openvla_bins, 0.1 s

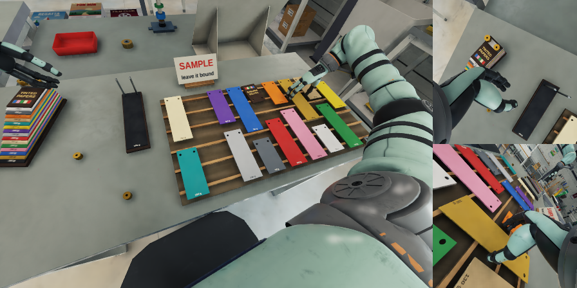R 319 -190 601, -10 50 86, -95 23 -24, 66, tips 13 0 104, 18 78 105, 3 79 105. L -392 -160 372, 64 26 72, 76 -30 -58, 30, tips 13 -18 104, 20 -60 106, 5 -61 105. Base. Head -26 49. Camera 425, 9 -50 -86

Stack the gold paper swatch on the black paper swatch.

127 129 130 128 128 128 210 128 128 128 128 128 128 128 128 128 128 128 128 128 128 128 95 128 128 128 128 128 128 128 128 128 128 128 128 128 128
